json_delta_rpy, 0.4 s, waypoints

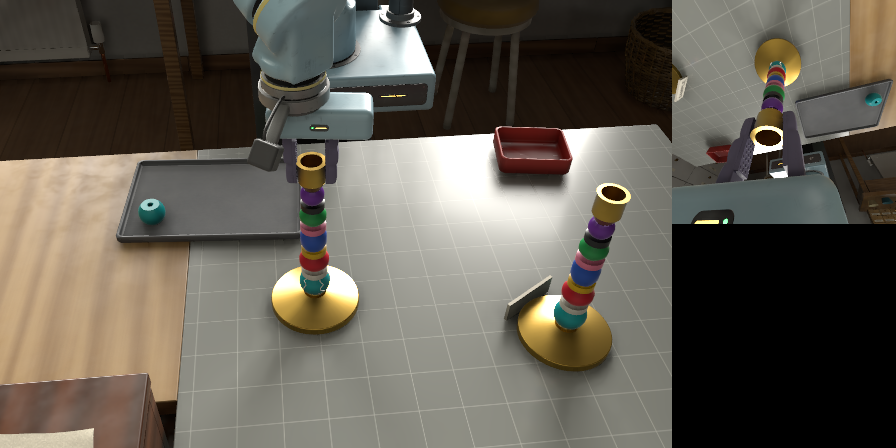R 713 -73 210, 0 0 -100, -13 -99 0, 29. Camera 1293 -91 656, -74 8 -67, 10 99 0

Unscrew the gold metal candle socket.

{"arm": {"position": {"x": 6.0, "y": -0.2, "z": -2.1}, "rotation": {"roll": -0.1, "pitch": 0.0, "yaw": 25.4}, "grip": 0.00}}
